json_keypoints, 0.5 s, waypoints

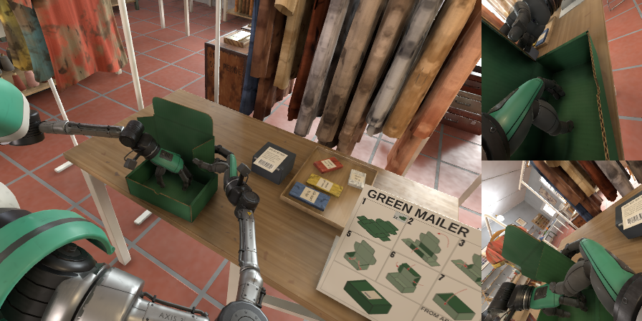R 557 -150 157, -5 100 -1, 100 5 -1, 46, tips 15 9 125, 24 69 125, 6 69 125, -10 40 65, -21 39 59. L 504 -63 17, 1 0 -100, -49 87 0, 57, tips 15 -11 124, 24 -82 125, 6 -83 125, -9 -40 66, -21 -39 60. Base. Camera 26 -529 714, 68 32 -66, 49 -87 7
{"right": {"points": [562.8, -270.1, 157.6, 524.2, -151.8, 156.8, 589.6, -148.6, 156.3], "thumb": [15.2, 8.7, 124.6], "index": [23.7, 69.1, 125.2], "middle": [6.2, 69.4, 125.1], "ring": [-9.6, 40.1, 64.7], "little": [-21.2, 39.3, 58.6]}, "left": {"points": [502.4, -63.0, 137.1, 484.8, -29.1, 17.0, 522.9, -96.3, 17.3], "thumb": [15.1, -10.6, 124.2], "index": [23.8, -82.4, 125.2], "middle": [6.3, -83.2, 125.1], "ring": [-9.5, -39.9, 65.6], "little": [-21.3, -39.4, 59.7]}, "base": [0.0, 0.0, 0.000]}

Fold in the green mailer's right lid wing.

{"right": {"points": [571.5, -266.0, 155.9, 555.0, -146.7, 155.6, 575.0, -145.6, 155.4], "thumb": [15.6, 42.4, 118.7], "index": [21.1, 44.2, 119.8], "middle": [5.4, 43.8, 118.4], "ring": [-9.5, 40.4, 57.9], "little": [-20.8, 39.3, 53.5]}, "left": {"points": [500.8, -61.2, 123.2, 482.5, -27.7, 3.1, 520.5, -94.1, 3.2], "thumb": [21.2, -12.0, 125.1], "index": [23.8, -82.0, 125.4], "middle": [6.2, -84.6, 125.4], "little": [-21.1, -39.5, 59.7]}, "base": [0.0, 0.1, 0.000]}
